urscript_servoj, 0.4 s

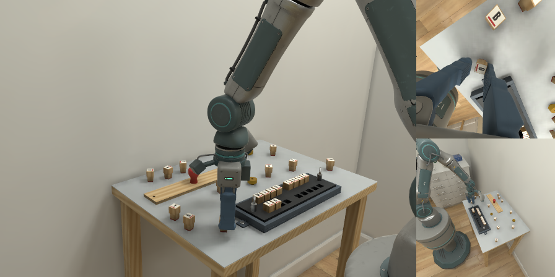R joints -4 24 127 0 28 146, 447 30 28, 0 0 -100, 63 -78 0, 29. Torso joints 109. Camera -35 643 494, 63 -70 -34, -74 -67 2
servoj([-0.0738, 0.4264, 2.2223, -0.0075, 0.4930, 2.5467])
rq_move(174)
set_torso([0.109])

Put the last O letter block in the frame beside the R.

servoj([-0.0741, 0.4268, 2.2220, -0.0078, 0.4938, 2.5384])
rq_move(255)
